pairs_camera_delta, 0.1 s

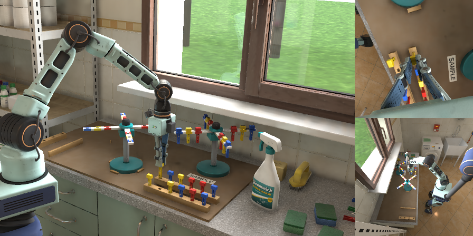R -63 163 1608, -4 94 34, 54 -26 80, 13. Base. Camera 1695, 4 -94 -33

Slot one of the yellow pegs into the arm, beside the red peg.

position x=-3 y=-46 z=-8 rotation rx=-0.1 ry=+3.3 rz=+1.2 grip=-13
